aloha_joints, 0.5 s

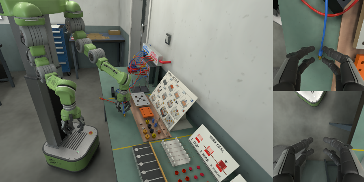R joints 35 -27 89 43 48 -132 -21, 405 -422 122, 0 0 -100, 82 57 0, 27, tips 18 -21 147, 18 21 146, -18 22 146, -18 -21 146. L joints -31 40 26 18 31 -106 -86, 570 -82 47, -3 6 -100, 87 50 0, 19, tips 18 18 147, 18 -18 147, -18 -18 147, -18 18 147. Torso joints 744. Base. Camera 837 -938 756, -17 83 -52, 97 24 6
[-0.534, 0.695, 0.458, 0.317, 0.549, -1.847, -1.498, 0.15, 0.018, 0.018, 0.147, 0.018, -0.018, 0.147, -0.018, -0.018, 0.147, -0.018, 0.018, 0.147, 0.605, -0.473, 1.553, 0.745, 0.845, -2.303, -0.367, 0.21, 0.018, -0.021, 0.147, 0.018, 0.021, 0.146, -0.018, 0.022, 0.146, -0.018, -0.021, 0.146, 0.744, 0.000, 0.000, 0.000]

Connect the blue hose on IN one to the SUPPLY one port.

[-0.582, 0.963, 0.105, 0.254, 0.353, -1.732, -1.541, 0.15, 0.018, 0.018, 0.147, 0.018, -0.018, 0.147, -0.018, -0.018, 0.147, -0.018, 0.018, 0.147, 0.604, -0.475, 1.554, 0.746, 0.845, -2.303, -0.366, 0.21, 0.018, -0.022, 0.147, 0.018, 0.022, 0.146, -0.018, 0.022, 0.147, -0.018, -0.022, 0.147, 0.744, 0.000, 0.000, 0.000]
